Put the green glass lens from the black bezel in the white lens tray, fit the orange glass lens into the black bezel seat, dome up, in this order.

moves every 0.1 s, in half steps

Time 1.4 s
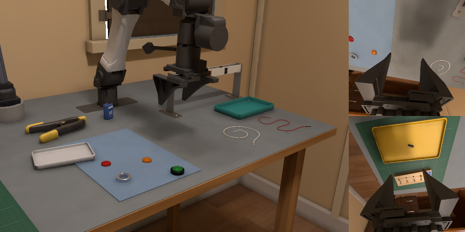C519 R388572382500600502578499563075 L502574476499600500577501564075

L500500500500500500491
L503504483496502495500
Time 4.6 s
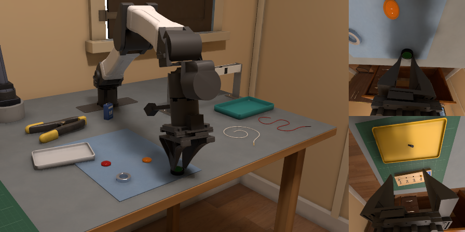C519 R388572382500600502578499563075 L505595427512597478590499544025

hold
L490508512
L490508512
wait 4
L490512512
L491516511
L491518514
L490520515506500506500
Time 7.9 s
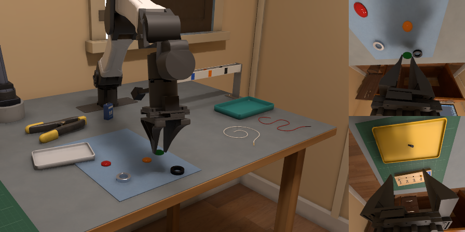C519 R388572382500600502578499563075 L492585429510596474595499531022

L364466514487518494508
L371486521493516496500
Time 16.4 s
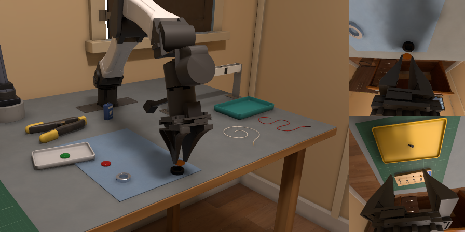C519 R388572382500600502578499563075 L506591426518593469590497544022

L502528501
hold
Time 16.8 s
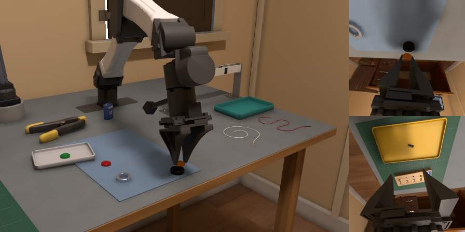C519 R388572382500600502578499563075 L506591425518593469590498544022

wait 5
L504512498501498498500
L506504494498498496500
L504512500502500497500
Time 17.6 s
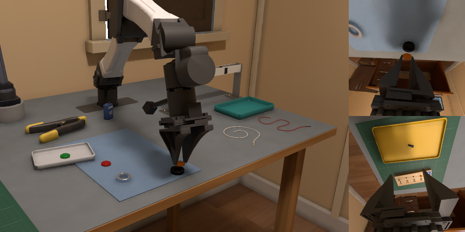C519 R388572382500600502578499563075 L506591425518593469590498544022

L501524510506498499500
L498532518509498501500
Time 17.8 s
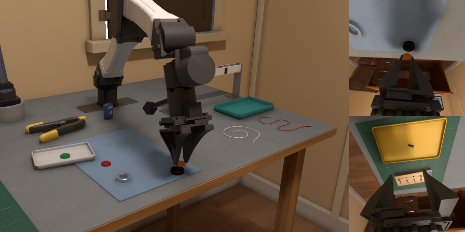C519 R388572382500600502578499563075 L506591425519593468590497544022

L495538523511498502500
L494538525511500502500
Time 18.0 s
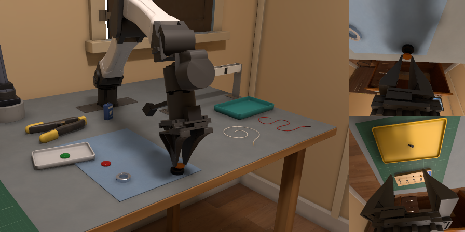C519 R388572382500600502578499563075 L506593427518594471590497544022

L494532520508500503500
L496524514506500502500
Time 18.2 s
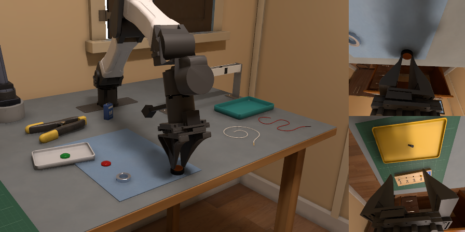C519 R388572382500600502578499563075 L505595428517595473590497544022

L498520511
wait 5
L502498497498500499500
L507482485492500497500
L506478483491500499500
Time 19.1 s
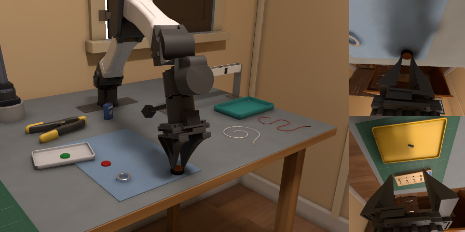C519 R388572382500600502578499563075 L505595428517595472590497544022

L505478482
L502484485493500500500
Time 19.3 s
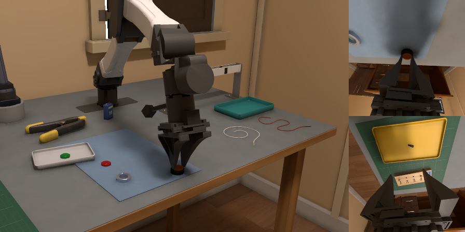C519 R388572382500600502578499563075 L506594427517594471590497544022

L499496494496500502500
L495508504501500503500
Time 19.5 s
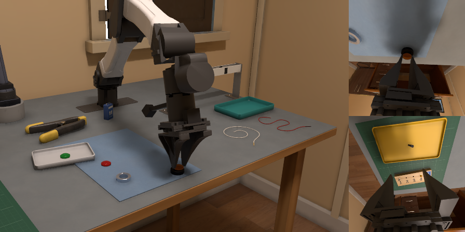C519 R388572382500600502578499563075 L506594427517594471590497544022

L492516509504500505500
L490520512
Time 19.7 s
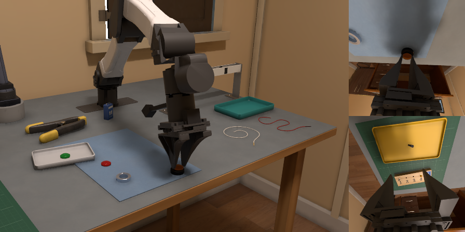C519 R388572382500600502578499563075 L505594427517594471590497544022

L490522515506500506500
hold
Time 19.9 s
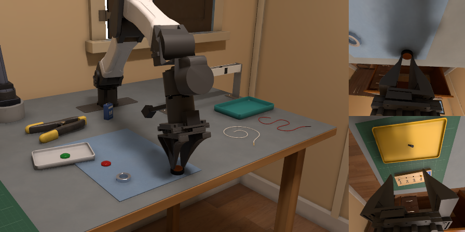C519 R388572382500600502578499563075 L505595428516595472590498544022

L492516509
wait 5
L498506503502500501500
L501500498500500500506
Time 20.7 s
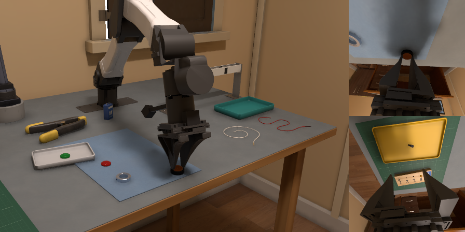C519 R388572382500600502578499563075 L505595428516595472590497544024

L504498498498500499500
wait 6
L493488512508498505500
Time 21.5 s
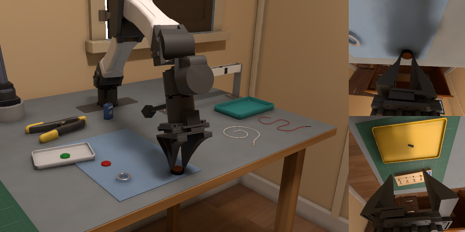C519 R388572382500600502578499563075 L505595428517595472590497544028

L486472526516498512504
L482426536512496510500
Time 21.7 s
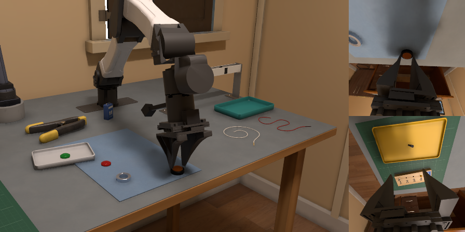C519 R388572382500600502578499563075 L505594428516595473590497544028

L479392541506496509510
L467394567
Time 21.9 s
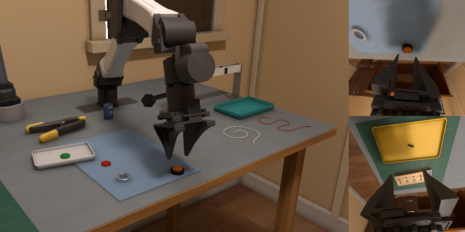C519 R388572382500600502578499563075 L505588429515595474590498545040

L456396588506496509509
L450394601503496507500
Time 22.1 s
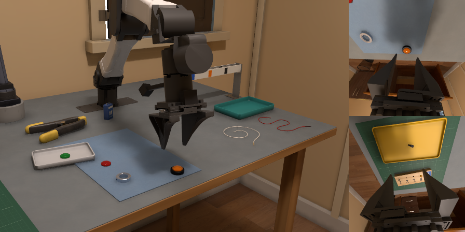C519 R388572382500600502578499563075 L502583434513596477589498545049

L447404611505496508508
L451424604506496509500
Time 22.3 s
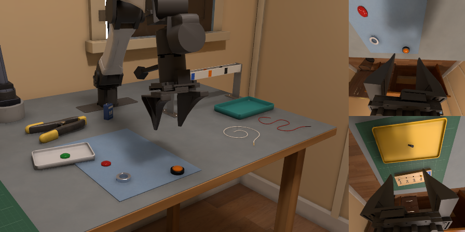C519 R388572382500600502578499563075 L499576439513596477589499545056

L457442591508496510504
L467460571508496510500
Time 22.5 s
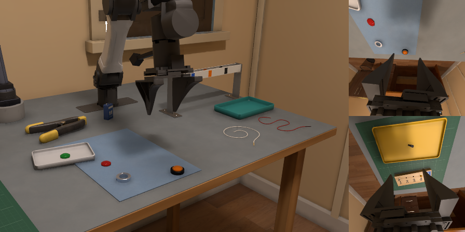C519 R388572382500600502578499563075 L495570448512597478589499545061

L474470552
hold
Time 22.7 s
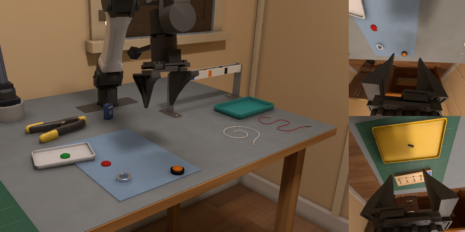C519 R388572382500600502578499563075 L494568451510597480589500545061

L488484523
hold
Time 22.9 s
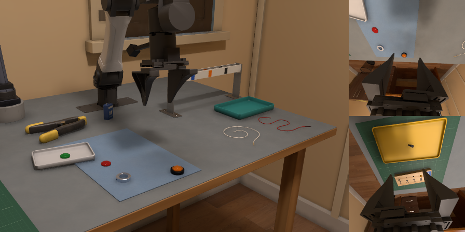C519 R388572382500600502578499563075 L493567452510598481589500545061

hold
hold
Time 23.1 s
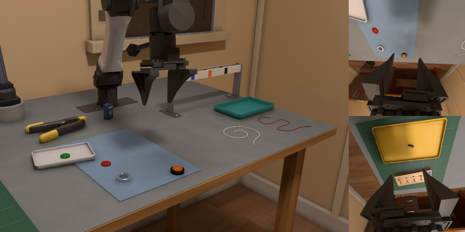C519 R388572382500600502578499563075 L493567453510598481589500545061

hold
hold
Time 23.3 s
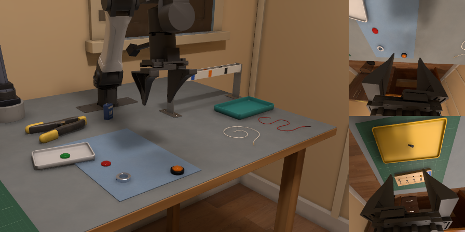C519 R388572382500600502578499563075 L493567453509598481589500545061

hold
hold
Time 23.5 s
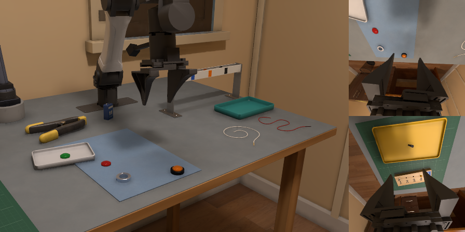C519 R388572382500600502578499563075 L493567453509598481589500545061

hold
hold
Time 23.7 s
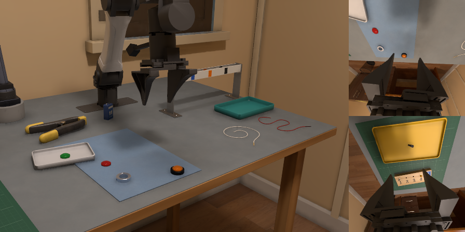C519 R388572382500600502578499563075 L493567453509598481589500545061

done
